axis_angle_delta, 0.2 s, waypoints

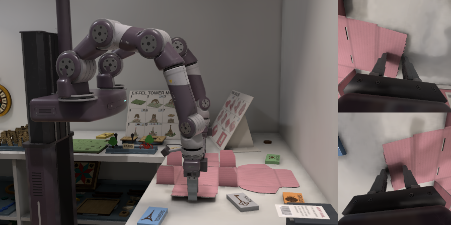R 452 -243 786, 0 10 -99, 0 99 10, 44. L 451 256 787, 1 -10 -100, 0 100 -10, 44. Base. Camera 551 -1348 1208, -15 98 -15, 99 15 -2

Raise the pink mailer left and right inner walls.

right position: 0.0 1.2 -1.0; rotation: -1.00 -0.02 0.00 0.6
left position: 0.1 -0.4 -1.0; rotation: 0.92 0.13 0.36 1.0
base: 0.0 0.1 0.0
